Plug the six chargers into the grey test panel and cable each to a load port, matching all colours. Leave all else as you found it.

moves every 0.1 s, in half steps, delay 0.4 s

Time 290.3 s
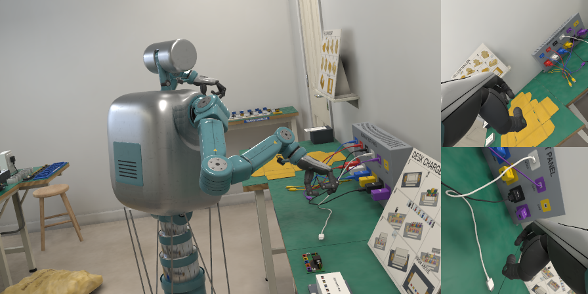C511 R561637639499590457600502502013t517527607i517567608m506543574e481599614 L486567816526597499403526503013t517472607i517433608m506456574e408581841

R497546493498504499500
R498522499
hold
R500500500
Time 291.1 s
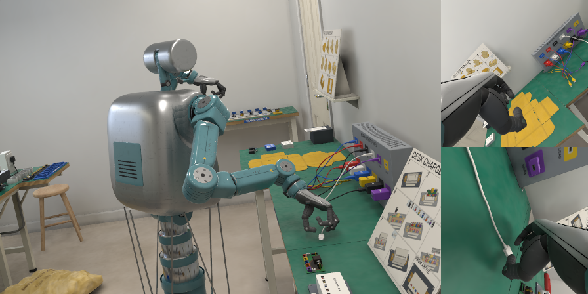C511 R554657620489587452597500477013t517527607i517567608m506543574e470605619 L486567816526597499403526503013t517472607i517433608m506456574e408581841

R500522500
R500520500
hold
Rt500499500
Rt500502499i500497499m500500499
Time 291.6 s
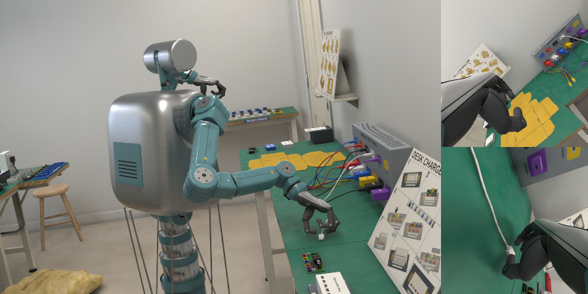C511 R554659620489586451597500477013t517527607i517567608m506543574e470605619 L486568816526597499403526503013t517472607i517433608m506456574e408581841

Rt501505498i501495498m500500497
Rt501509497i501491497
R499506502t502512496i502488496m500500497
Rt502511496i502490496m500500497
R500502500t502510497i502490497m500500497
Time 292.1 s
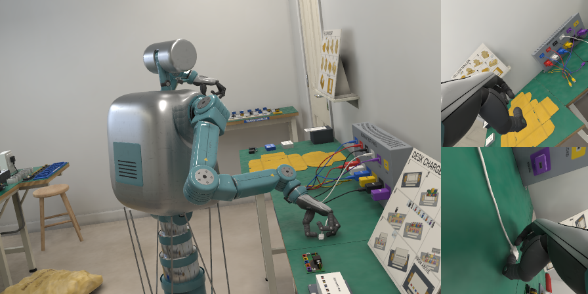C511 R555661620489586450597500477013t517527606i517567607m506543574e471606620 L486567816526597499403526503013t517472607i517433608m506456574e408581841

Rt502511496i502489496m500500497
Rt502512495m500500497
Rt501513494i501488494m500500497
hold
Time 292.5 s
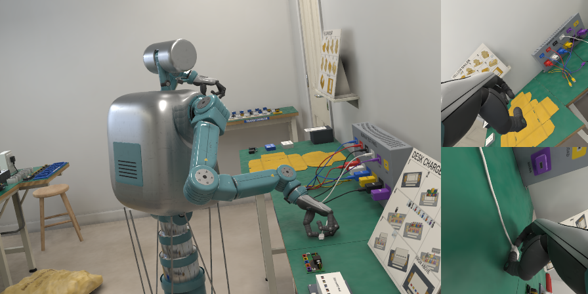C511 R555661620489586450597500477004t517533604i518561605m506543570e471606620 L486567816526597499403526503013t517472607i517433608m506456574e408581841

Ri503487494m500501497
hold
R498498499
R497484500
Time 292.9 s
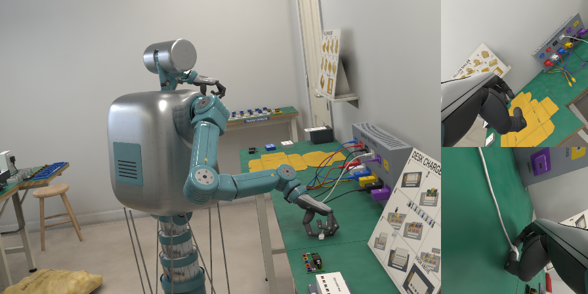C511 R555661621489586451597500477004t517534605i518561607m506543566e471606620 L486568816526597499403526503013t517472607i517433608m506456574e408581841

R499472502
R500464500t502509496i499491495m500501499
R500472500t501504498i498495497
hold
